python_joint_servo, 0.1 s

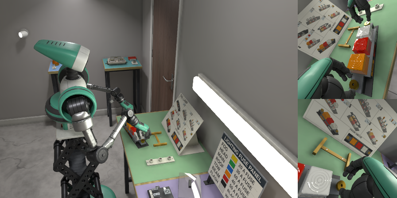R joints 11 17 -40 116 -11 -90 52, 414 -69 71, 0 -1 -100, 98 -19 0, 27, tips 15 26 125, 24 68 125, 6 68 125, -10 40 66, -21 39 59. L joints -3 58 -21 125 50 -53 0, 369 194 70, 0 1 -100, -77 64 1, 26, tips 15 -26 124, 23 -67 125, 6 -68 125, -10 -40 66, -22 -39 59. Torso joints 375. Base. Camera 9 -1458 1124, 27 84 -46, 96 -29 2
right.servo_j([0.193, 0.290, -0.702, 2.023, -0.184, -1.575, 0.902])
right.gripper.move(0.027)
right.move_thumb(0.015, 0.026, 0.125)
right.move_index(0.024, 0.068, 0.125)
right.move_middle(0.006, 0.068, 0.125)
right.move_ring(-0.010, 0.040, 0.066)
right.move_little(-0.021, 0.039, 0.059)
left.servo_j([-0.048, 1.015, -0.364, 2.180, 0.874, -0.932, -0.002])
left.gripper.move(0.026)
left.move_thumb(0.015, -0.026, 0.124)
left.move_index(0.023, -0.067, 0.125)
left.move_middle(0.006, -0.068, 0.125)
left.move_ring(-0.010, -0.040, 0.066)
left.move_little(-0.022, -0.039, 0.059)
torso.move(0.375)
base.move(0.000, 0.000, 0.000)

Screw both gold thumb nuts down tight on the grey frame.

right.servo_j([0.215, 0.456, -0.681, 2.068, 0.125, -1.363, 0.614])
right.gripper.move(0.032)
right.move_thumb(0.015, 0.023, 0.124)
right.move_index(0.024, 0.070, 0.125)
right.move_middle(0.006, 0.070, 0.125)
right.move_little(-0.022, 0.039, 0.059)
left.servo_j([-0.141, 0.831, -0.325, 2.274, 0.403, -1.138, 0.508])
left.gripper.move(0.032)
left.move_thumb(0.015, -0.023, 0.125)
left.move_index(0.023, -0.070, 0.125)
left.move_middle(0.006, -0.070, 0.125)
left.move_little(-0.021, -0.039, 0.059)
